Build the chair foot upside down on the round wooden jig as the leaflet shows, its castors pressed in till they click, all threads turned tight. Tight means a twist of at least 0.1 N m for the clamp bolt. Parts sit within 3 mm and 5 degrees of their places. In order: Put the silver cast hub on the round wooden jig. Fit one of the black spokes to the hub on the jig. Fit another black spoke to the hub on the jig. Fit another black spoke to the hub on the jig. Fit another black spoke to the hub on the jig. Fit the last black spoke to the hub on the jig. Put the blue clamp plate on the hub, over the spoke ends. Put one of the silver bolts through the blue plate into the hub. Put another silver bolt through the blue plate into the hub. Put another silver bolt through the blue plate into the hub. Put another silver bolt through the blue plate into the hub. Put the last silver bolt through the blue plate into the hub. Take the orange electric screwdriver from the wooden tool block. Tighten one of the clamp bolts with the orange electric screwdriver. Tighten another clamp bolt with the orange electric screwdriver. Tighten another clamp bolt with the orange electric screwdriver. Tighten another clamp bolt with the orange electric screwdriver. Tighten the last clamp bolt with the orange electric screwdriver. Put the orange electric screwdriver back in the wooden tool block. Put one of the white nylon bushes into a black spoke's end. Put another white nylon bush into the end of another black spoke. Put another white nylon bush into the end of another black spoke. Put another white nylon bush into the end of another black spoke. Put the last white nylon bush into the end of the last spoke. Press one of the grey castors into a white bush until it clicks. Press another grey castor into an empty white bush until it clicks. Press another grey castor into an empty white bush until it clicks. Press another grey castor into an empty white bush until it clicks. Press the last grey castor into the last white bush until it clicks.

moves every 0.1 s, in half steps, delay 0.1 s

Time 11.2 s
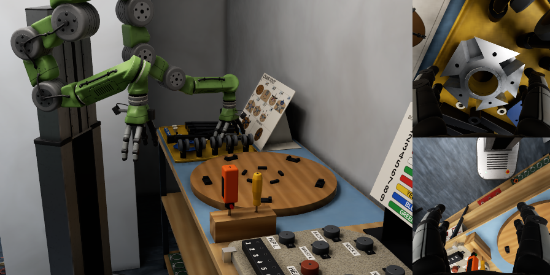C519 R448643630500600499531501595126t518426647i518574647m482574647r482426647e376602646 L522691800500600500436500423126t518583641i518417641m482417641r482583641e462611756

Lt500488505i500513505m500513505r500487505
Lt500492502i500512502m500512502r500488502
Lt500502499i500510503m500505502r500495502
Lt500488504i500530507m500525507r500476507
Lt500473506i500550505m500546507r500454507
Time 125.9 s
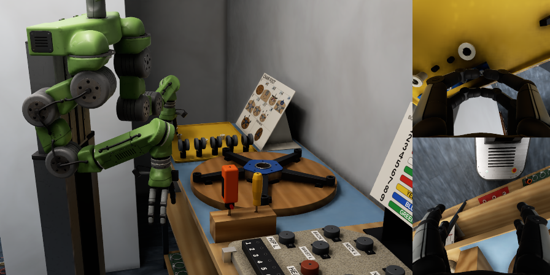C519 R466686609500600499513501599126t518426647i518574647m482574647r482426647e392644612 L450696823492600502473500404005t519510631i518490631m482493629r482505629e440635745

hold
L499494498
L499484498
L500470500
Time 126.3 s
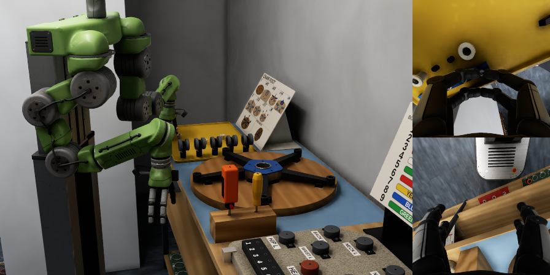C519 R466686609500600499513501599126t518426647i518574647m482574647r482426647e392644612 L449696822492600502473500404005t519510631i518490631m482494629r482505629e440635745

L502458499
L516446496500504500500
L536442491500508500500
L564444486500514500500
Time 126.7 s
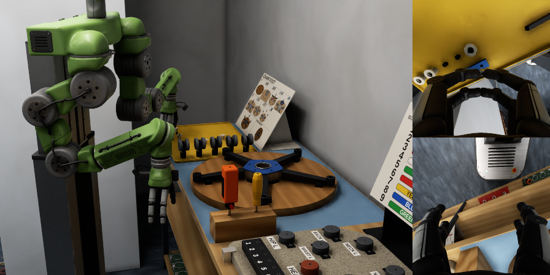C519 R466686609500600499513501599126t518426647i518574647m482574647r482426647e392644612 L452686822492600503471500404005t519510631i518490631m482494629r482505629e440632745

L587450477500518500500e530480497
L606458468500522500500e534492495
L616464458500526500500e539492492
L619468448498528499500e540488488
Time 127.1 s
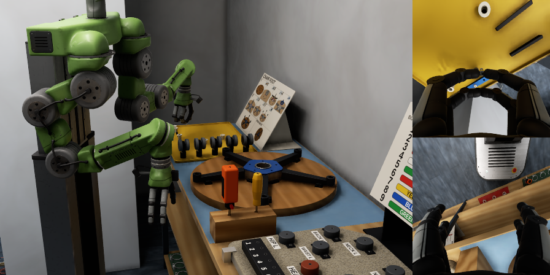C519 R466686609500600499513501599126t518426647i518574647m482574647r482426647e392645612 L471676817492600505458501409005t519510631i518490631m482494629r482505629e446628744

L617472442499526498500e539492485
L615478433499526498500e540498482
L610482427498528499500e539496479
L606484420500528500500e536492474
